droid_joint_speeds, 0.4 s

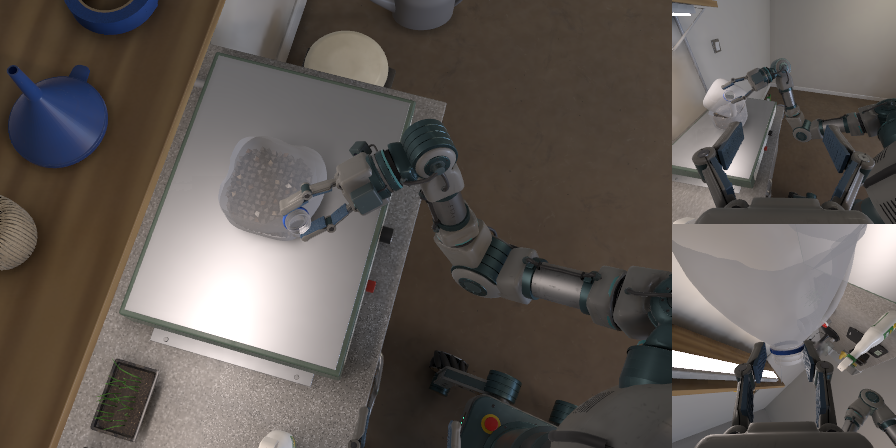R joints 51 0 8 106 -133 97 105, 603 -125 1224, 63 71 -32, -63 23 -75, 46. L joints 66 40 -13 132 -79 71 15, 349 77 1348, 26 -94 -23, -96 -28 4, 96. Torso joints 390. Base. Camera 404 140 2258, 13 -26 -96, -91 -42 -1

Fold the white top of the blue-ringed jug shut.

[0.35, 0.16, 0.07, -0.69, 0.01, 0.01, 0.71, 0.52, 0.00, 0.00, 0.00, 0.01, 0.00, 0.00, 0.00, 0.00, 0.001, 0.000, 0.000, 0.000]
